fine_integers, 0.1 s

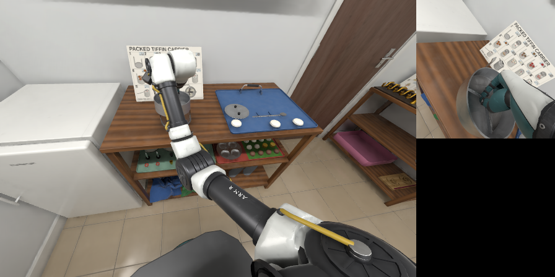R 661 -126 155, 0 0 -100, 98 19 0, 0, tips 15 39 123, 17 52 125, 7 45 63, -10 43 56, -22 42 51. Base. Head -25 40. Camera 137 -38 507, 60 -32 -73, -42 -91 6
66070,-12617,15511,19995,24226,-4,0,1542,3944,12337,1655,5222,12500,654,4465,6295,-977,4296,5583,-2191,4194,5050,0,0,0,-4388,6986

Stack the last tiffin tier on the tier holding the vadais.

66461,-12737,15347,19919,24117,-15,0,1795,5143,11916,1891,4020,12012,654,4461,6276,-987,4317,5575,-2156,4197,5042,-5,-10,-3,-4393,6988
